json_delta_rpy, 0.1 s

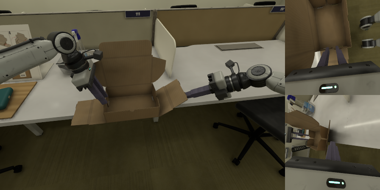R 535 -256 818, 34 73 -60, 0 -64 -77, 0. L 560 106 825, 1 -27 -96, -100 -1 -1, 28. Base. Camera 150 -11 1229, 71 -9 -70, -13 -99 0

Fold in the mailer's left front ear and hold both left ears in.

{"right": {"position": {"x": 0.5, "y": 2.4, "z": -0.8}}, "left": {"grip": 0.24}}
